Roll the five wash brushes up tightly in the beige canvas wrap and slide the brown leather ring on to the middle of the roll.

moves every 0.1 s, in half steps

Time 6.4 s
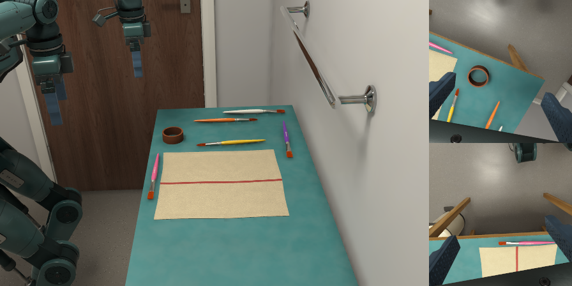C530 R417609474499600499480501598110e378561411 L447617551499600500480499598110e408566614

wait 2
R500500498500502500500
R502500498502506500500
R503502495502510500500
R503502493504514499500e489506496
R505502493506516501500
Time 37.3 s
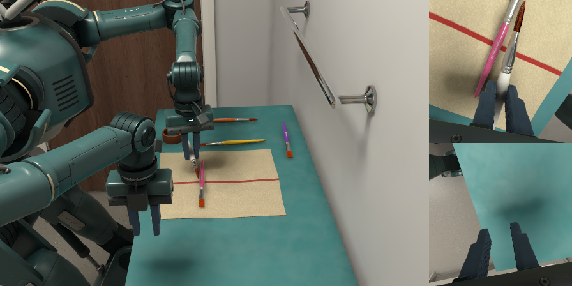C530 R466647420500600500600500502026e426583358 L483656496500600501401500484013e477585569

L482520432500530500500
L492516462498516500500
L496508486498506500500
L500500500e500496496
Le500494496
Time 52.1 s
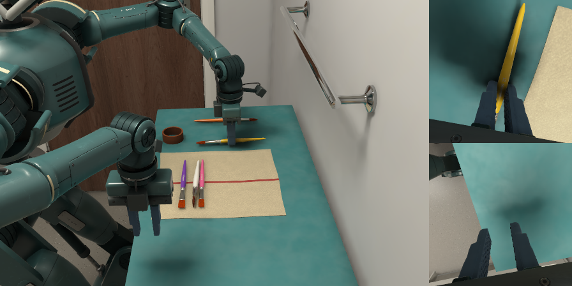C530 R466647420500600500600500502026e425584358 L509665533500600500503500400011e467588591

L488434486500532500500
L472448466500546500500
L454474446502556500500
L446490436502562500500
L442498432500564500500
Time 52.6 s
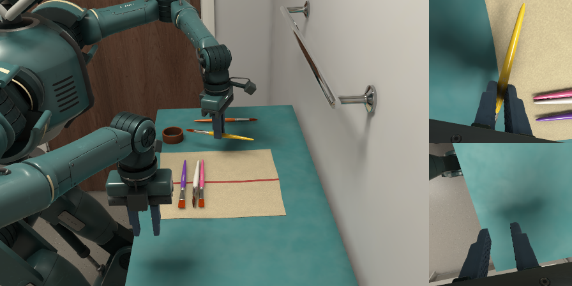C530 R466647420500600500600500501026e425584358 L499655522501600501458501409011e468583589

L438500430500564500500
L440500430500564500500
L440500428500564502500e526496450
L438500428500564502500e526496444
L438500428500564500500e524492444
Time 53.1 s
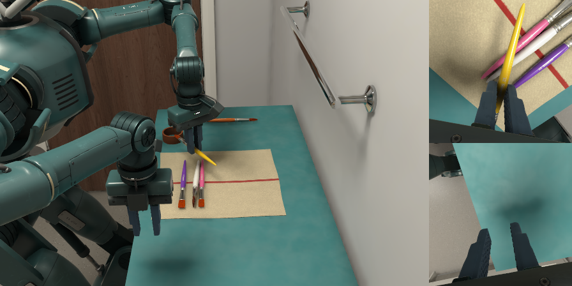C530 R466647420500600500600500502026e426583358 L483655503500600501415501447011e474583577

L438502430500564500500
L440500430500562500500
L446506436500558502500
L456516446500548502500
L474520466498532500500
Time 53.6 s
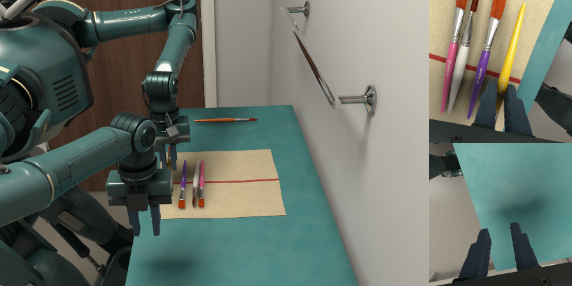C530 R466647420500600500600500502026e426583358 L470658488500600501400500495011e479584561

L488512484498514500500
hold
hold
hold
L512522504
L520544506
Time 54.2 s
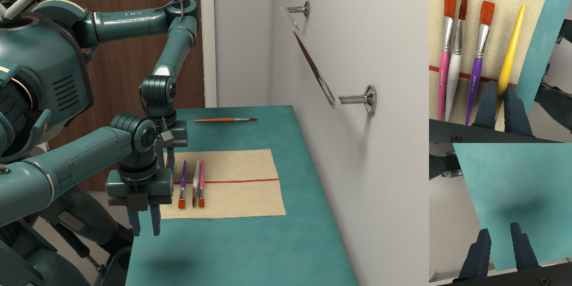C530 R466647420500600500600500502026e425583358 L470660487500600500400500498011e480586559

L520546506
L516530502
L520514502
L526502500
L520486500
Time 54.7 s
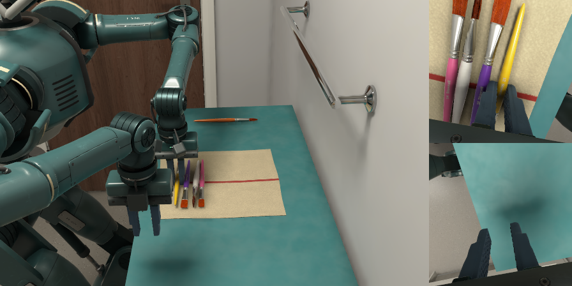C530 R466647420500600500600500501026e425583358 L475667488500600500400500498011e480590559

L514474500
L522474500
L536482502
L544490502
L548498502
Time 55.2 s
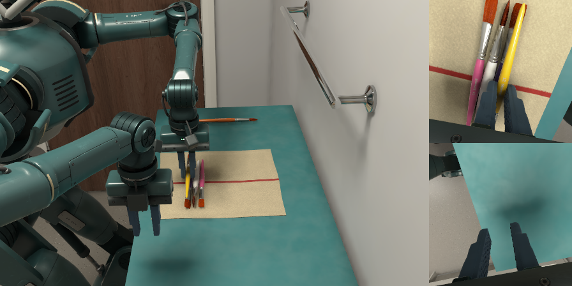C530 R466647420500600500600500501026e425583358 L483662488500600500400500498011e479587560

L536508500
L520514500
L508510500
hold
L500500500
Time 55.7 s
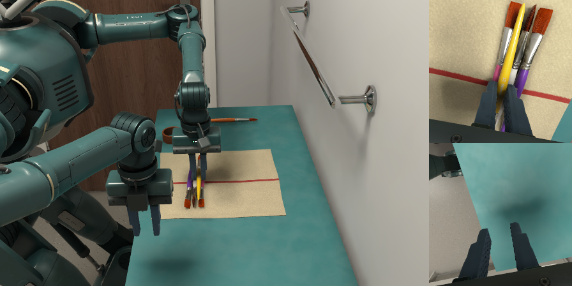C530 R466647420500600500600500502026e425583358 L488664488500600500400500498011e479589560

hold
L500500500500500500516
hold
hold
hold
hold
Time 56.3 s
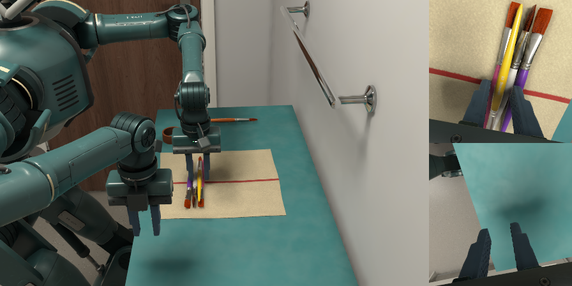C530 R466647420500600500600500502026e425583358 L488664488500600500400500498027e479589560

hold
L500496504500498500500
L502470518500490500500
L506448538500478500500
L512456568500462500500
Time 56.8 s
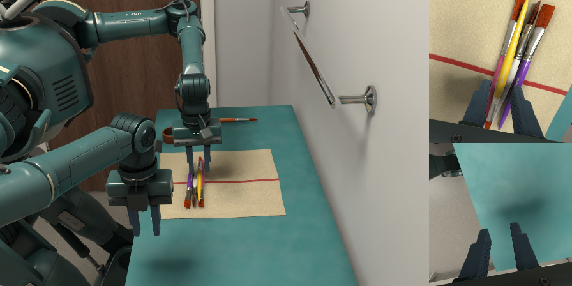C530 R466647420500600500600500502026e425583358 L489658491500600500400500491027e478586564

L516480592500448500500e474480580
L518496606500442500500e466486588
L516498604500442500500
L516498606500442500500
L518496604500442502500
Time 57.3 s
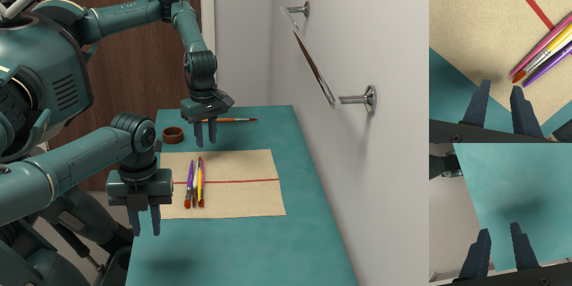C530 R466647420500600500600500502026e425583358 L493655517501600500417500444027e469583586

L518496606502442502500
L518496606502442500500
L516496606502442500500e444496562
L516496606500442500500e444496554
L516496602500442500500
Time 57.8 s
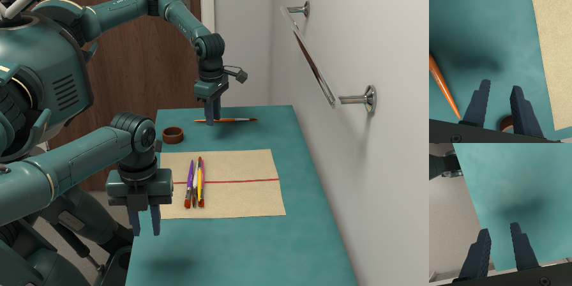C530 R466647420500600500600500501026e425583358 L497654544500600500457500410027e455582604

L516498604500442500500
L516496606500442500500
L516496600502446500500
L510498562502466500500
hold
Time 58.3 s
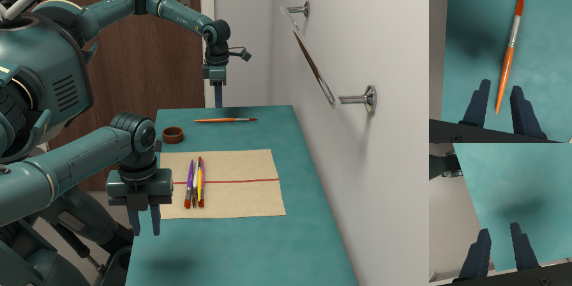C530 R466647421500600500600500502026e425583358 L501654568500600500502500400027e442584613

L500500500
hold
L502502498500500500500
L510520492
L518538488500498500500
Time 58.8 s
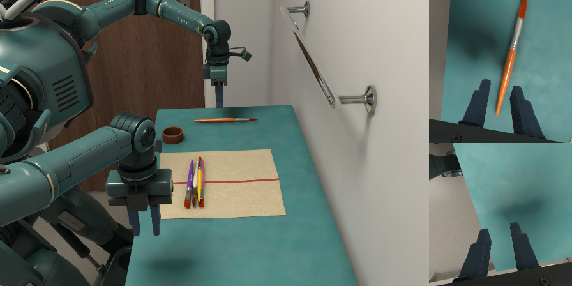C530 R466647420500600500600500502026e425583358 L502655568500600500503500400027e443585612

L520546488500496500500
L516540490e522508486
L508532494e512502492
L504526498
L502524500
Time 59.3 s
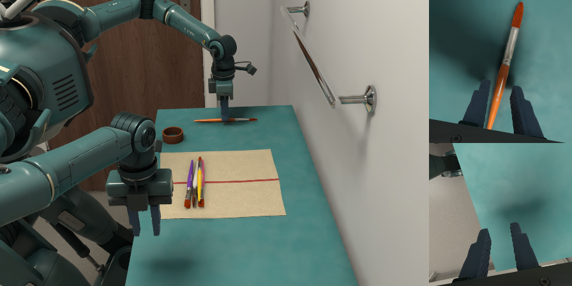C530 R466647420500600500600500502026e426583358 L505664566500600500505500400027e448587609

L500522500
L500512500
L500504500
hold
hold
L500500500500500498482
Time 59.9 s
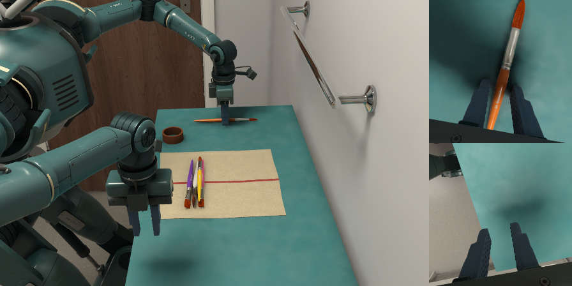C530 R466647420500600500600500502026e426583358 L505667566500600500505500400026e449588609

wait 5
L500500500500500500497
hold
hold
L500498500
L498478498500506500500
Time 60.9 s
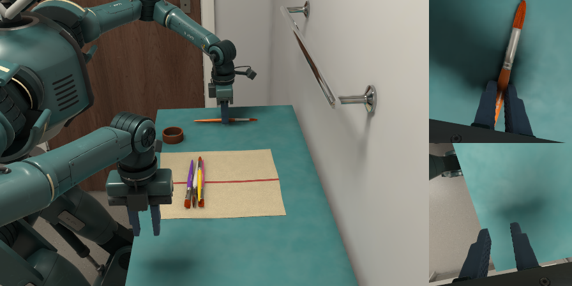C530 R466647420500600500600500501026e425583358 L505667566501600500504500400012e449588609

L498446496500518500500
L490434478502532498500
L478450446504546496500
L466474418504552496500
L462490404504554498500
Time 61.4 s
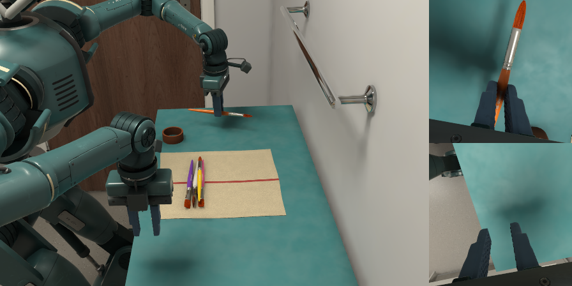C530 R466647420500600500600500501026e426583358 L500655553504600502469503405012e449584609

L460498400504554498500e544486462
L460500400504554496500
L460500402504552496500
L458500400504552496500
L458500398504554498500
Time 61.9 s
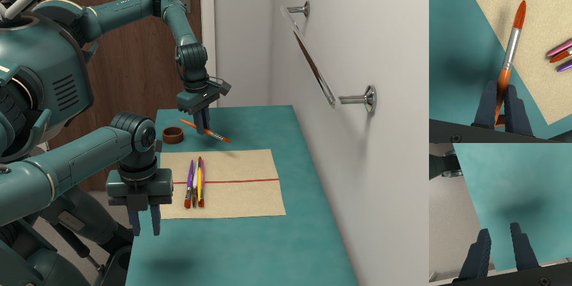C530 R466647420500600500600500502026e426583358 L489655528508600503428508431012e462582597

L460500400502552498500
L460500400502552496500e550494420
L458500400504552496500e548490412
L458500400504552496500e542490410
L458500398502554496500
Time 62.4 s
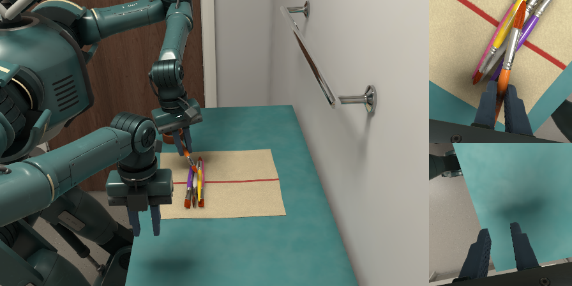C530 R466647420500600500600500501026e426583358 L478656502513599502405513472012e474580575

L464504408502550498500
L470516422502542498500
L482520448502528498500
L492512474
hold
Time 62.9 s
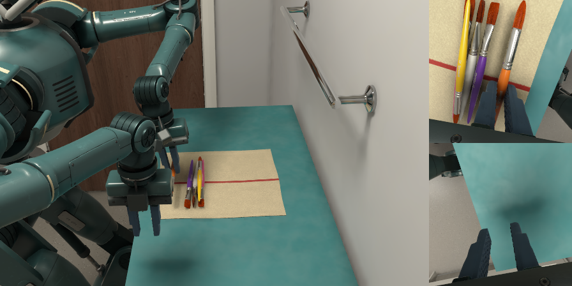C530 R466647420500600500600500502026e425584358 L473658487514599500401514498012e479582557

hold
hold
L512502502500500486500
L524504502500500472500
L528504502500500466500
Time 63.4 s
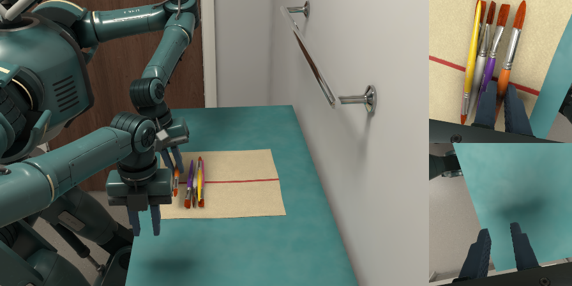C530 R466647420500600500600500502026e425584358 L476659487527596500404527498012e479581556

L528504500500500466500
L528502500500500464500
L526504500502500468500
L520508500500500480500
L514512500500500490500
